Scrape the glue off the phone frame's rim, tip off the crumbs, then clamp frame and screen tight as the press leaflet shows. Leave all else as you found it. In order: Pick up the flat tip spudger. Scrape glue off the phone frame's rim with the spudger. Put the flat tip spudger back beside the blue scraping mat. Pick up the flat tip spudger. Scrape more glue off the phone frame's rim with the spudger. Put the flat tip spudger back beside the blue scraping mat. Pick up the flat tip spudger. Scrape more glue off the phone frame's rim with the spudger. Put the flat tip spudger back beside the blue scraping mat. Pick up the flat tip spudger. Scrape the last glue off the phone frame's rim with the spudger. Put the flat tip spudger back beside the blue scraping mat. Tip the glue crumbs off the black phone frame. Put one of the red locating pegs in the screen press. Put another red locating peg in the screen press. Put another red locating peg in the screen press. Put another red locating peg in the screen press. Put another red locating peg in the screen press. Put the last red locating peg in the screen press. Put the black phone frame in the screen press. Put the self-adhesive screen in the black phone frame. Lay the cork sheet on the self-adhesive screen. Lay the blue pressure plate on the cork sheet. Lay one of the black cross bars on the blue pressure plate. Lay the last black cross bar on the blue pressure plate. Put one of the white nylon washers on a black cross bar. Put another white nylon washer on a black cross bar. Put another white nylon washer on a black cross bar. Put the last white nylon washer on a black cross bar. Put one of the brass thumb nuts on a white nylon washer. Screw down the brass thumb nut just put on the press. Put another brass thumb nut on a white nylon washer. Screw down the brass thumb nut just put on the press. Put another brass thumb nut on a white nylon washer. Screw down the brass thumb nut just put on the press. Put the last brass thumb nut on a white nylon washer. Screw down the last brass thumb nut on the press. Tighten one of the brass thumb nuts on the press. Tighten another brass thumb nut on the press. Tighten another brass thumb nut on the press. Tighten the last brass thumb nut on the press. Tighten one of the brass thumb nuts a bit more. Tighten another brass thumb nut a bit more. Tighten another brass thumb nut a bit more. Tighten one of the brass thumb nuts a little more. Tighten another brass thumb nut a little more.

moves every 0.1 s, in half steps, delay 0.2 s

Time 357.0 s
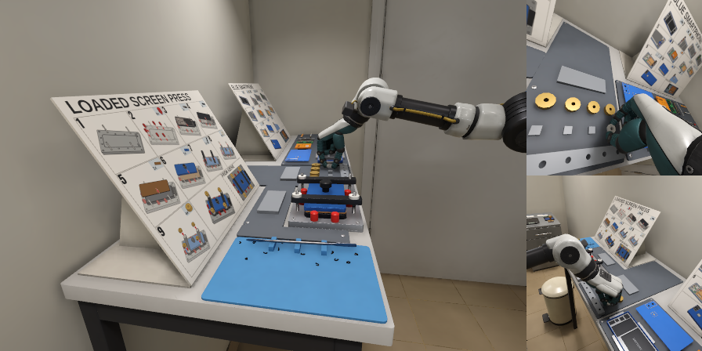C518 R546558444499600501425499566003t515534624i516561625m507544566r490540558l479540553e632524385

R502448490t502515495m500501498
R501426475r500501499
R502422455
R500440429
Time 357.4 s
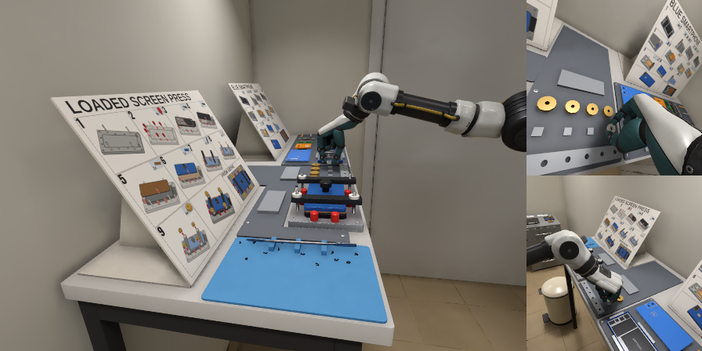C518 R546553443499600501425499566003t516535624i515561625m507545563r490541557l478542551e633524386

R498468409t501513496r499501499
R499486401
R499492398
R499494398
